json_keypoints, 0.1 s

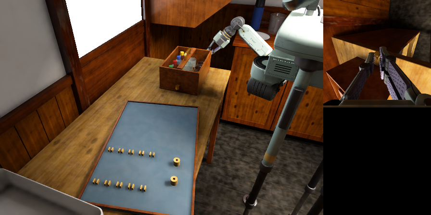R 636 -348 78, 57 18 -80, -79 -17 -59, 11. Base. Camera 120 952 665, 45 -67 -59, -83 -55 -1
{"arm": {"points": [567.4, -369.0, 174.8, 647.8, -345.2, 87.6, 623.4, -350.5, 69.2]}, "base": [0.0, 0.0, 0.000]}

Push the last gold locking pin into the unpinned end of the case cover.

{"arm": {"points": [583.3, -383.9, 163.4, 656.6, -344.9, 75.8, 635.8, -349.4, 60.3]}, "base": [0.1, -0.1, 0.000]}
